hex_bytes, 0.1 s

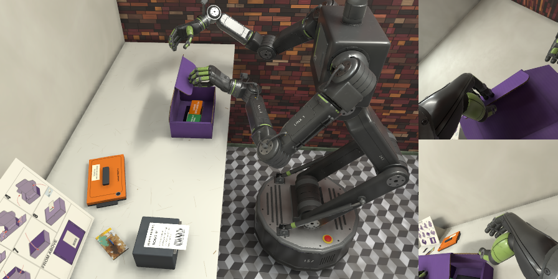R -144 692 1337, -21 41 -89, -97 0 23, 37, tips 15 20 124, 21 73 125, 4 73 125, -12 74 121, -27 75 109. L -75 716 1109, -94 31 11, 31 95 -2, 19, tips 16 -28 125, 23 -60 128, 4 -63 127, -13 -58 122, -26 -58 109. Base. Camera 1711, -2 68 73, 100 2 0

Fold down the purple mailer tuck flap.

8008008008008008009AA800800800800800800800800800800800800800800800800800800800800800A0A7FF7E68047E97D37F08007E67FD7FD8167FF800800800800800800
